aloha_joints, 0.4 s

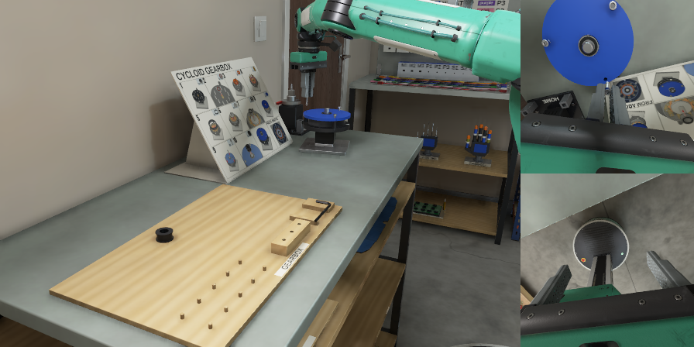R joints 143 42 -100 125 -44 89 -100, 346 -140 377, 0 1 -100, 0 -100 -1, 110. L joints 102 -3 -107 48 -70 85 35, 730 -46 170, 0 1 -100, 21 98 1, 8. Torso joints 619. Base. Camera -23 1126 403, 59 -74 -33, -78 -62 0
[1.777, -0.044, -1.874, 0.832, -1.215, 1.486, 0.614, 0.08, 2.487, 0.730, -1.747, 2.188, -0.764, 1.557, -1.748, 1.00, 0.619, 0.000, 0.000, 0.000]

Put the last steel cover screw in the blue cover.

[1.755, -0.059, -1.881, 0.813, -1.225, 1.468, 0.608, 0.00, 2.487, 0.731, -1.747, 2.188, -0.764, 1.556, -1.748, 1.00, 0.619, 0.000, 0.000, 0.000]
